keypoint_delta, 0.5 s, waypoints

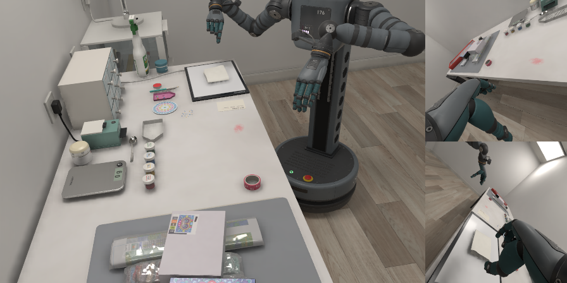R -25 585 1602, -11 93 -36, 5 -36 -93, 39, tips 15 10 125, 15 84 125, 6 44 74, -10 40 66, -22 39 60. L 250 610 1065, 0 100 0, 62 0 79, 96, tips 15 12 123, 21 -106 124, 4 -106 125, -13 -107 122, -28 -104 102. Camera 1459, -5 58 82, 100 9 0

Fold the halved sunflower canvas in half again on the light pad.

R500490505500503507501497492t500494500i500506500m500500500r500500501l500500500 L500500500
